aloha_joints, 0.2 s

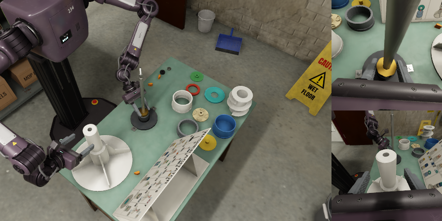R joints 119 75 -138 79 -61 75 -169, 443 -361 976, 0 91 -42, 100 0 0, 81. L joints 62 33 -106 107 -11 -57 101, 489 1 773, 67 -23 -71, -32 -95 0, 45. Torso joints 699. Base. Camera 954 -664 1915, -26 52 -82, 88 48 2
[1.089, 0.577, -1.857, 1.859, -0.191, -0.991, 1.771, 0.41, 2.068, 1.316, -2.415, 1.388, -1.060, 1.312, -2.952, 0.74, 0.699, 0.000, 0.000, 0.000]

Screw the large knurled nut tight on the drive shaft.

[1.099, 0.584, -1.870, 1.860, -0.181, -0.962, 1.752, 0.37, 2.068, 1.316, -2.416, 1.387, -1.060, 1.313, -2.953, 0.74, 0.699, 0.000, 0.000, 0.000]
